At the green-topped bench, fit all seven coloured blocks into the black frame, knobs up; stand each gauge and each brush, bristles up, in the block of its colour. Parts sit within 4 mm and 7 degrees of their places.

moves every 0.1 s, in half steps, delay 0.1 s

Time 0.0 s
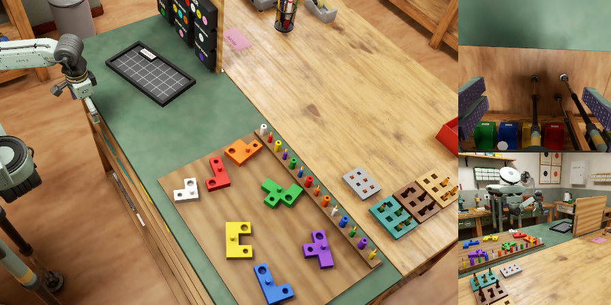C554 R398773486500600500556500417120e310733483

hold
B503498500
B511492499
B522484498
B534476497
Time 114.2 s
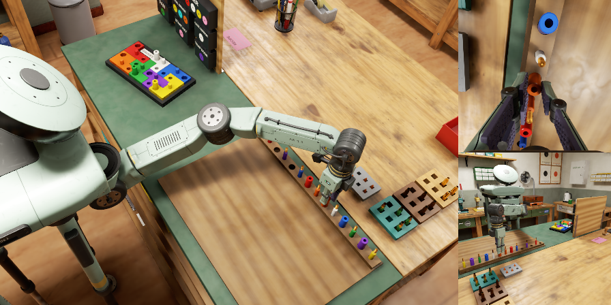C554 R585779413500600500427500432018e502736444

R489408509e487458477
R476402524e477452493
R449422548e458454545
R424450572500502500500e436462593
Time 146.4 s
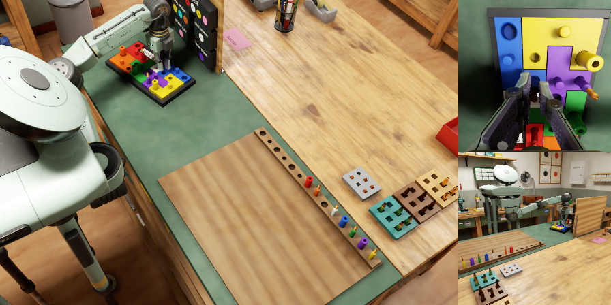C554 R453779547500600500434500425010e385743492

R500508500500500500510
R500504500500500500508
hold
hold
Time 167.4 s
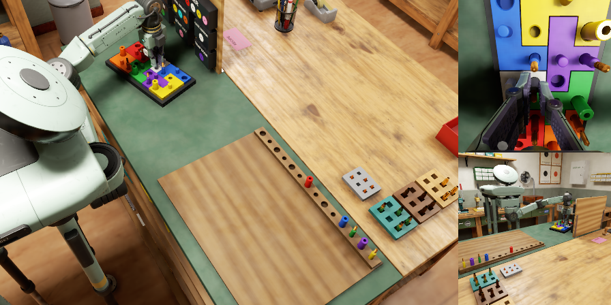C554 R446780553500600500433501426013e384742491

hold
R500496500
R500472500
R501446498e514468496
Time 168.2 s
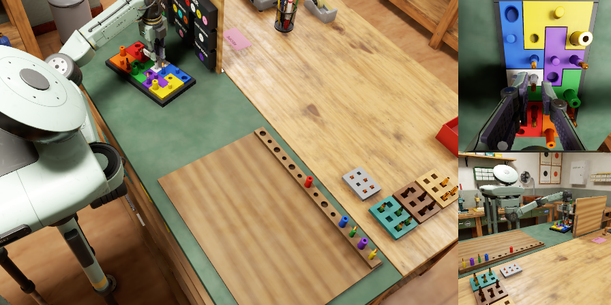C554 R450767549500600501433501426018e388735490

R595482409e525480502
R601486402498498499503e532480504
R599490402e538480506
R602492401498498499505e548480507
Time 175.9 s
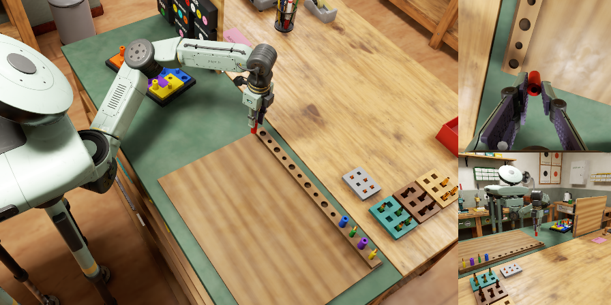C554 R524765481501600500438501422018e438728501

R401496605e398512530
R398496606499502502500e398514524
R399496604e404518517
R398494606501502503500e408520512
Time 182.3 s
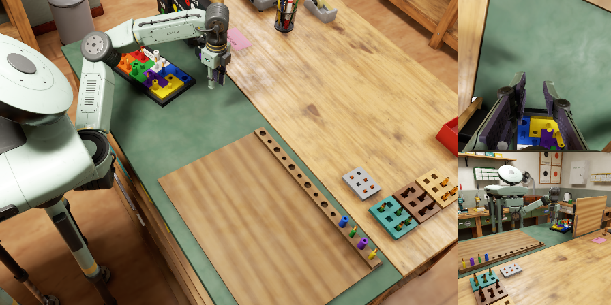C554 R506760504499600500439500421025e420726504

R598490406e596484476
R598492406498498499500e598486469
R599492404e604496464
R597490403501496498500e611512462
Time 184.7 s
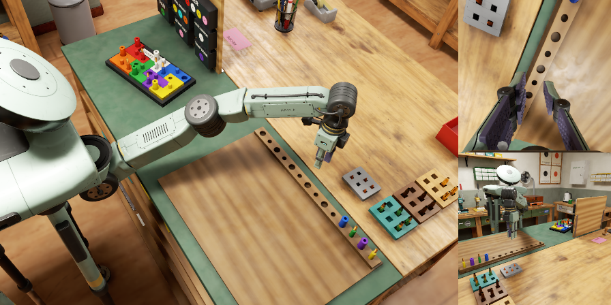C554 R580758429500600500443500418025e496729442

B501462495
B501459495
B501458495
B500459495
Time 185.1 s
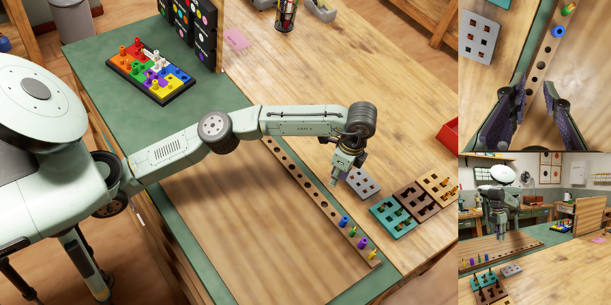C554 R590758410500600500442500419025e506730427

B500461494
B501464495
B501468496
B501473497
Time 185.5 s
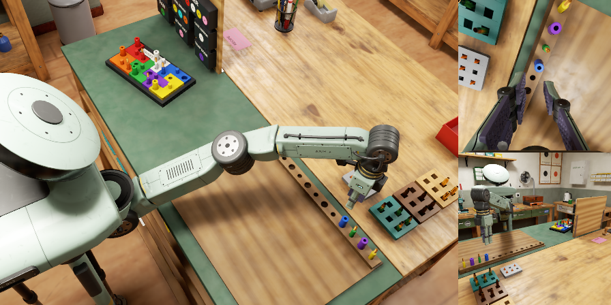C554 R599758395500600500441500419025e515729412

B500480497
B500487498
hold
hold
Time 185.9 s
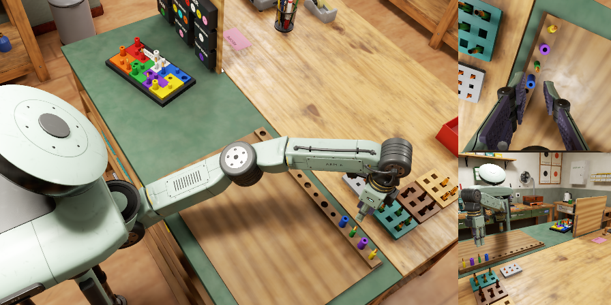C554 R601758389500600500441500420025e518730406

hold
hold
hold
R497510503496514494500
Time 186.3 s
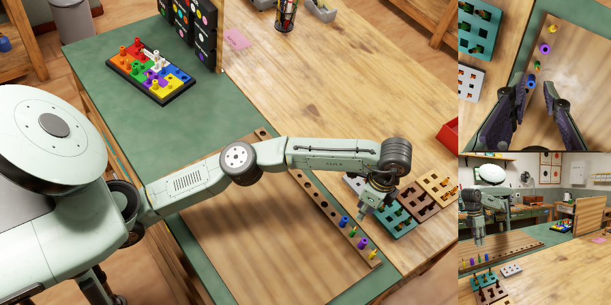C554 R601758390500600500441500420025e518729406

R492520506489530488496
R488532511482542484500
R489540509478546482500
R491542508483536486500
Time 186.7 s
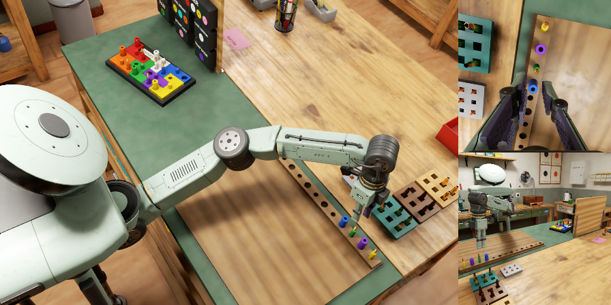C554 R599765391510599487420500441021e513733424

R494540504490522492500e483524547
R498524499
hold
R500502500
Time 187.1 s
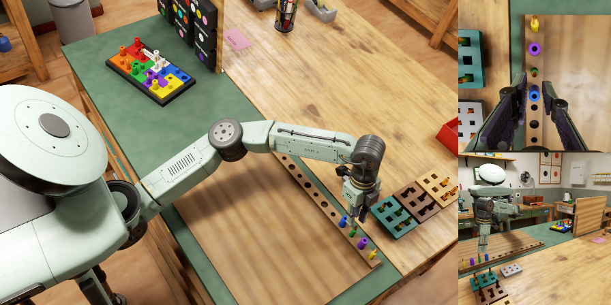C554 R598770392511598483416500445021e510737430

R500502500500500500500
hold
R500504500
R503528497
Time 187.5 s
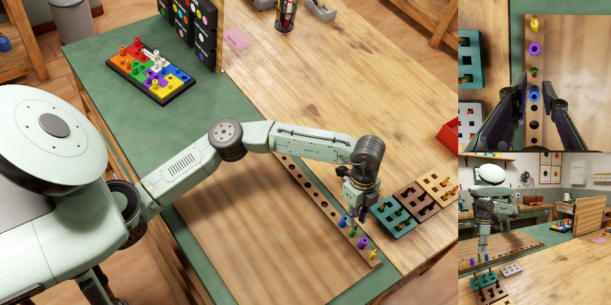C554 R598770392511598483416500446021e510737431

R506554494
R507560492
R504546493500500500486
R504524495
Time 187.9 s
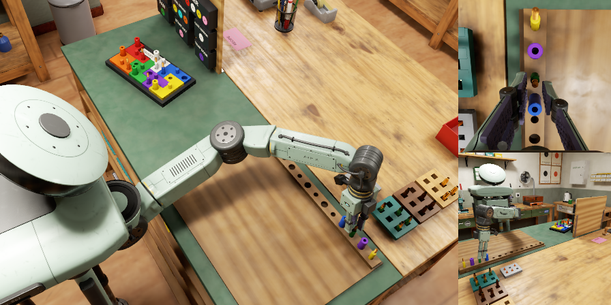C554 R600781390511598484416500446021e511742432

hold
hold
hold
hold
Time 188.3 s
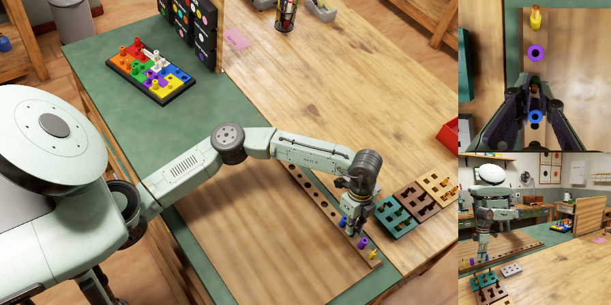C554 R600782390511598484416500446012e512743432

hold
hold
R500494500
R498466499e499478491
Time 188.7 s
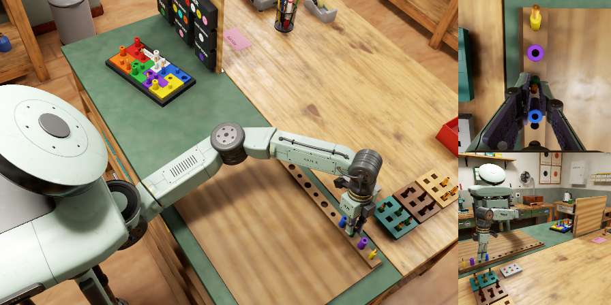C554 R600781390511598484416500445012e512743432

R495434503e497462484
R482412515500496500500e486454491
R467414531500490500500e471458512
R443436559500482500500e445466552
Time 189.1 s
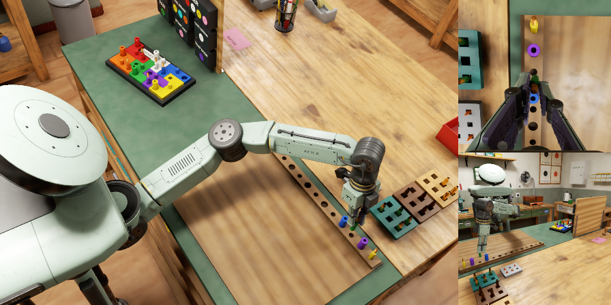C554 R596766393512598484418500443012e508734432

R420468577500476500500e421478582
R405490593499472502500e401488596
R402498594497470501500e396494588
R399500598499470502500e387496581
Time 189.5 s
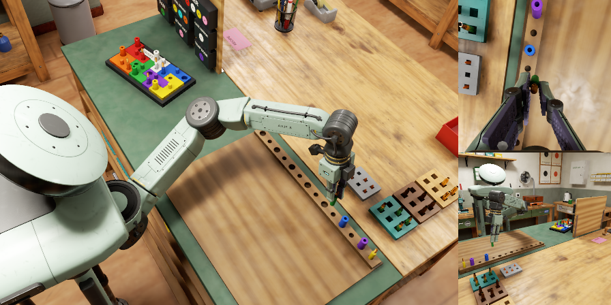C554 R576761413516598487432501426012e489731449

R397502597499470502500e387498569
R396502599499470504500e382500559
R398502599499470502500e381502548
R399502598499470502500e385504538
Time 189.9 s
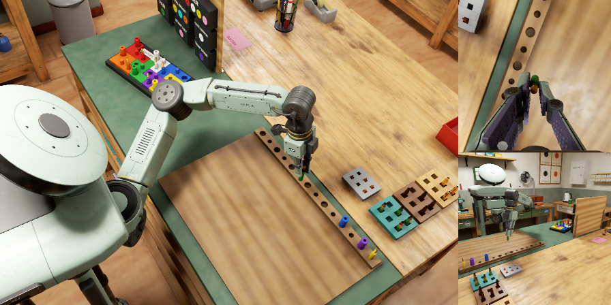C554 R555761433518598490450501414012e465731462

R397502597499468502500e383508531
R399502598499468502500e386510522
R401502598499470502500e389510512
R399502598499470502500e391512505
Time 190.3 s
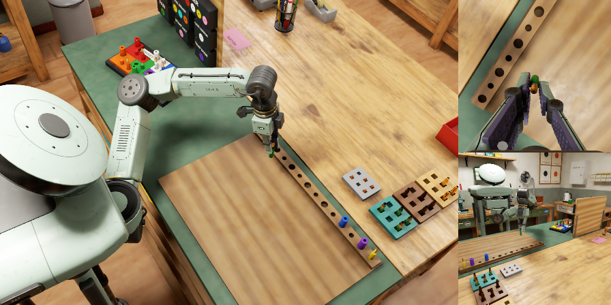C554 R537762450519598493467500406012e441733467

R396500599499470502500e395514500
R399500598499470502500e401514493
R399502598499468502500e407514489
R399502598502468501500e414514485
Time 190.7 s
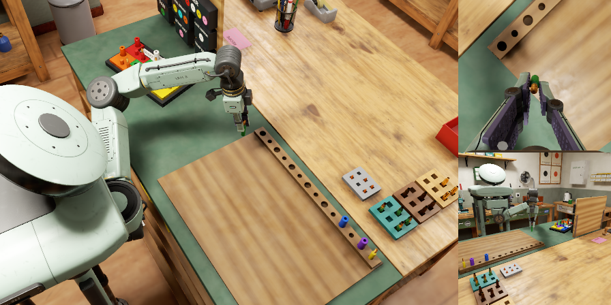C554 R515762470520598497489499401012e420736466

R401500596502470501500e422512481
R401500596502470501500e431510480
R400500596499470502500e438508478
R399500598499470502500e446508478
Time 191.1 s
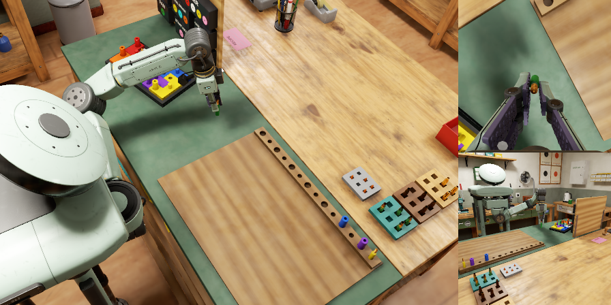C554 R495761490520598502511500401012e404738462

R401502596502470501500e452506478
R402500594502470501500e462504481
R402500594502470501500e471504486
R399500598499468502500e480502489
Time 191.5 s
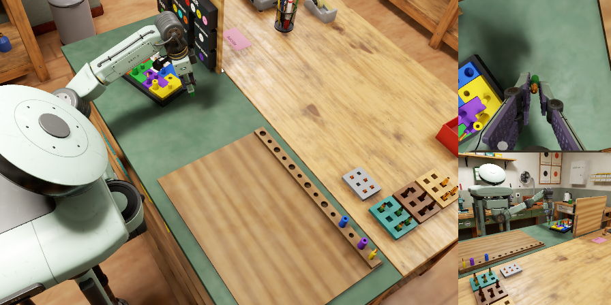C554 R474761510519598506531499405012e396740458

R399502598501468503500e488498492
R401500598502468501500e497496497
R401500598502470501500e506494502
R401500598502470501500e515494507
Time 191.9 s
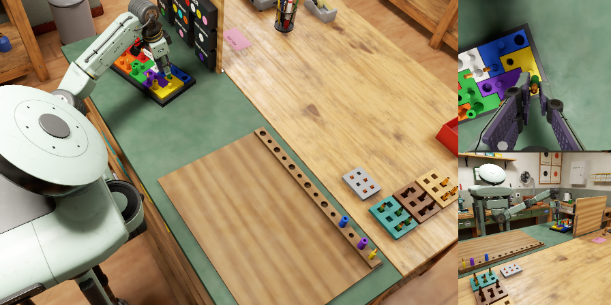C554 R453762530518598509552499414012e395740457

R401500598502468501500e527494513
R406502596504470501500e541490522
R409510592503472503500e553496524
R428532573503476503500e543508524
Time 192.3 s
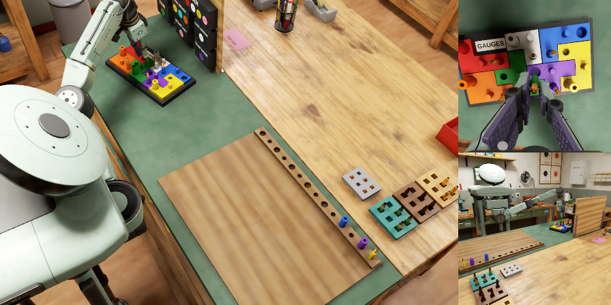C554 R433763549515598513568499427012e403738461

R449556555501482503500e524524516
R473562531502490501500e497528510
R493552515
R501530504
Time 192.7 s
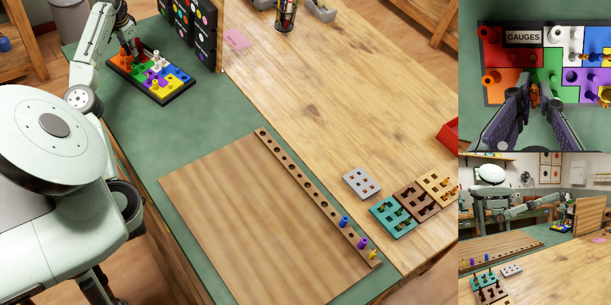C554 R425774557513598514575499433012e405743463

R502512501
hold
hold
hold
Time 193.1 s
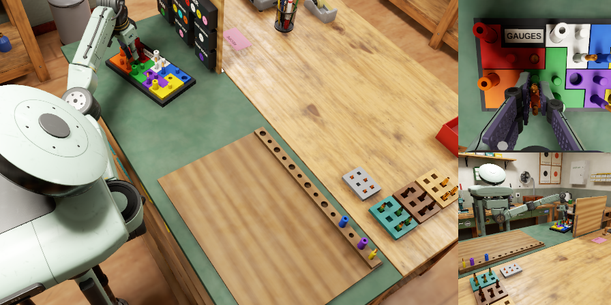C554 R425775557514598515574500433012e404744463

hold
R500502500
R499506497
R497512497
R498518499
R500520500
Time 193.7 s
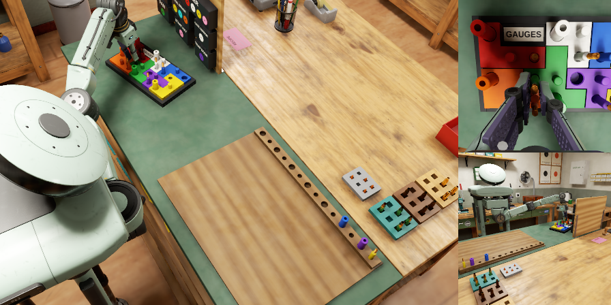C554 R425778557514598515574500433011e402746463

R500518500
R500514500
R500508500500500500510
R500504500500500500508
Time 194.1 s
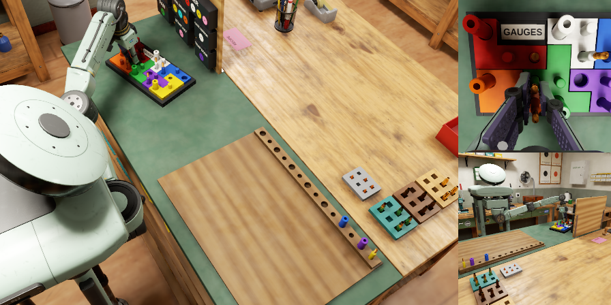C554 R425781556514598515574500433012e401748463

hold
hold
R500494500
R500468500
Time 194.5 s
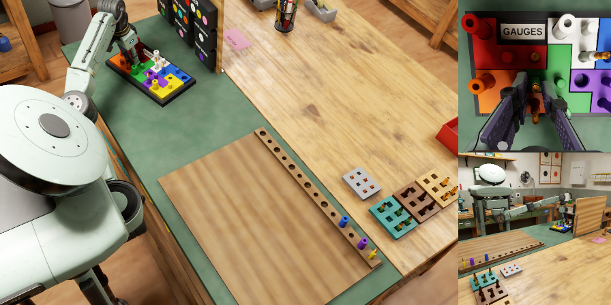C554 R425780556514598515574500433020e401748463

R503436499
R513416487
R528418473e512454489
R553446448e470470476
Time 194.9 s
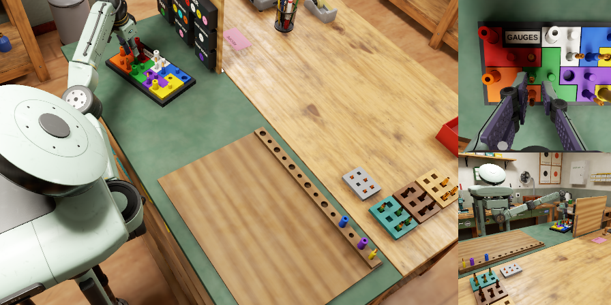C554 R427766554514598515574500433020e405740462

R576470422499502502500e445488468
R590490405e441498468
R598500399e452502472
R598502399e468502481
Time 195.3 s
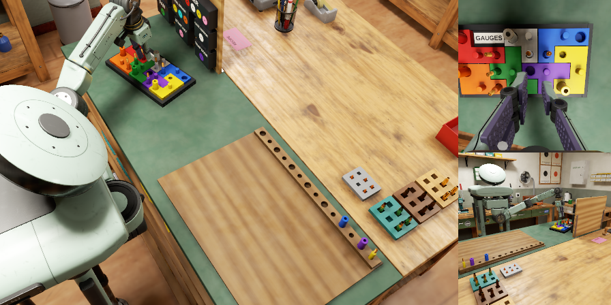C554 R445762536512598515574501433020e394738456

R598504399499502497500e481500488
R598502397e490496492
R598502399e503492499
R597502401498502499500e513488504
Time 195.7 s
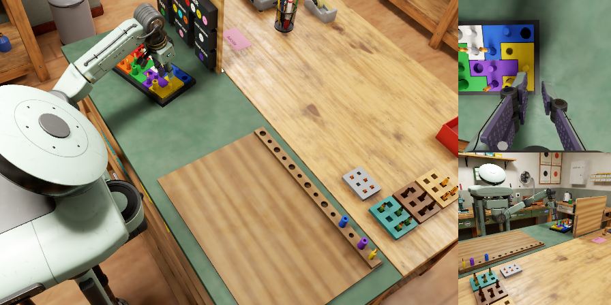C554 R467762513513598516574501432020e392737454

R600504398e521486507
R600502400e529482509
R597502401497502497500e536480512
R600502398e547480517
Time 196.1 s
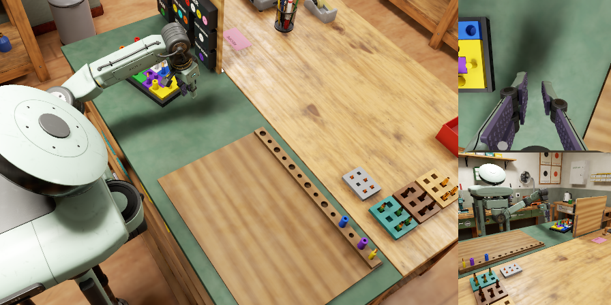C554 R487763492513598515573501431020e397733455

R600502398498502499500e561500532
R598502399498502499500
R600502400
R597500401500502500500
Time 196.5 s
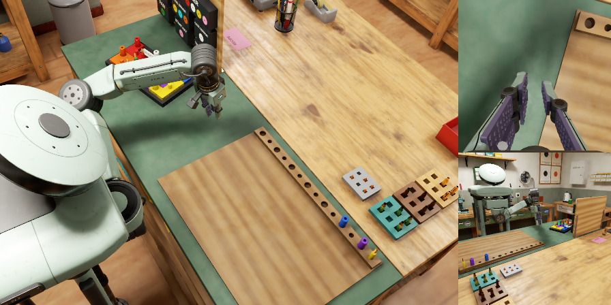C554 R505763474513598514572500431020e411731461

R598502399e596490523
R597502401499502497500e601494518
R597502401499502497500e606492511
R595500402e618500507
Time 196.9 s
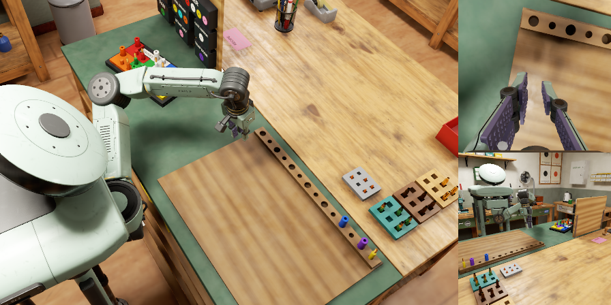C554 R526763453513598514571501430020e432728464

R598502399500502500500
R597504401498502499500
R595500401e624502479
R595500402499502497500e625508471
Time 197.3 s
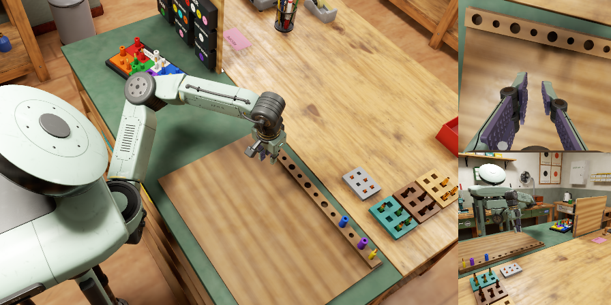C554 R548764430513598514571500429020e459727462

R598504399e622498455
R600504400501502498500e614488440
R595500401e608490432
R597500401501502498500e607494423
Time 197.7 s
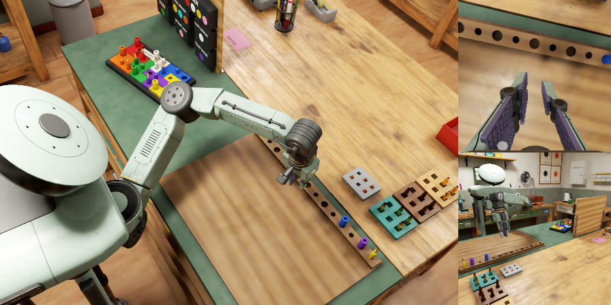C554 R566764412513598514570501429020e484726450

R597502403e601498417
R597502403501502498500e595502409
R598502399e592508397
R599502404499502497500e584512389
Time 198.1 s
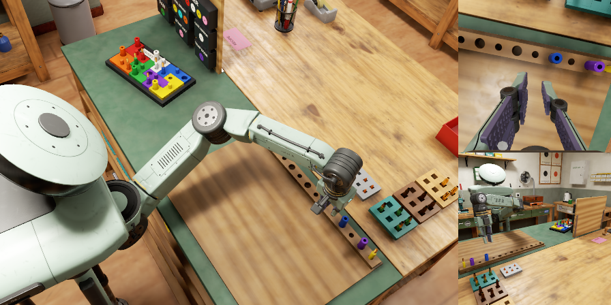C554 R586765391513598514569501428020e505727431

R593502408e573514385
R558500443e544510424
R524498478
hold
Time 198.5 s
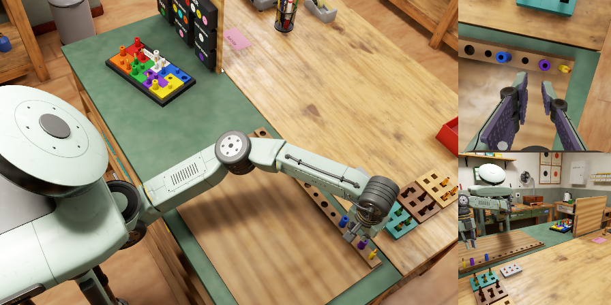C554 R598765378514598513569500427020e515729414

hold
hold
hold
hold
R501500503
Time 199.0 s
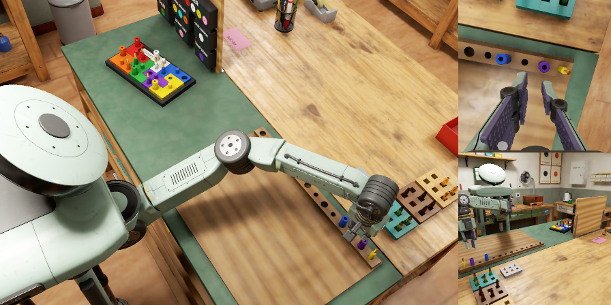C554 R599765378514598513569500427020e515729415

hold
R499500502
hold
hold
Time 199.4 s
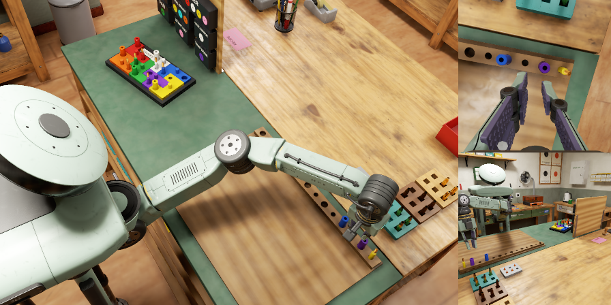C554 R598765379514598513569500427020e515729415

R532504466
R560512438500502500500
R556524438
R531530468
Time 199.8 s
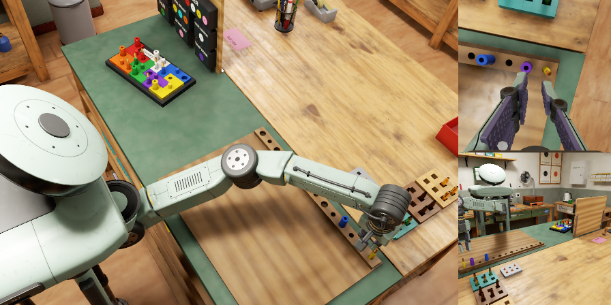C554 R607767369514598513568500427020e521733401

R511520491
R503510497501500498500
hold
R500498500
